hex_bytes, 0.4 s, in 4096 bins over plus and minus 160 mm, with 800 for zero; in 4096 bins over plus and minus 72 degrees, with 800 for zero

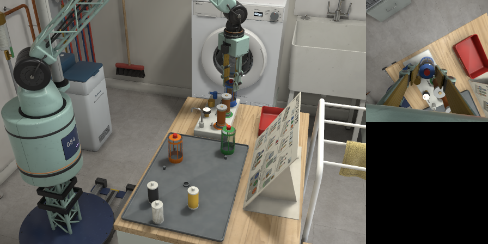R 211 887 1651, 0 100 0, 60 0 -80, 56. Base. Camera 1035, -1 55 83, 100 2 0

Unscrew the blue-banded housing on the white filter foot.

8017FC7F9802800420BA7800800800
